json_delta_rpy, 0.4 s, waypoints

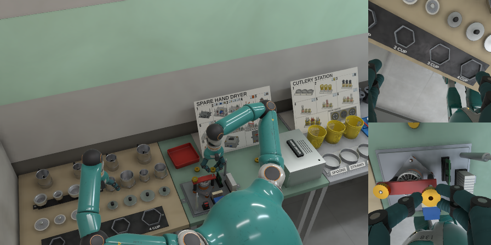R 336 -156 1007, 1 -1 -100, -42 -91 1, 18, tips 0 -18 145, 12 17 147, -12 17 146. L 485 328 1085, 0 0 -100, 0 -100 0, 126, tips 0 75 145, 12 -74 147, -12 -74 147. Base. Camera -430 704 2346, 55 -49 -68, -67 -74 -1

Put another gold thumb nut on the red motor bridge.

{"right": {"position": {"x": -0.2, "y": -0.1, "z": -8.4}, "rotation": {"roll": -0.4, "pitch": -0.3, "yaw": 0.0}, "grip": 0.02, "thumb": {"thumb_x": 0.0, "thumb_y": 11.8, "thumb_z": -4.2}, "index": {"index_x": 0.0, "index_y": -9.9, "index_z": -3.2}, "middle": {"middle_x": 0.0, "middle_y": -9.0, "middle_z": -3.0}}, "left": {"position": {"x": -0.2, "y": -0.2, "z": 0.2}}, "base": {"forward": -0.3, "left": -0.1, "turn_left": 0.0}}
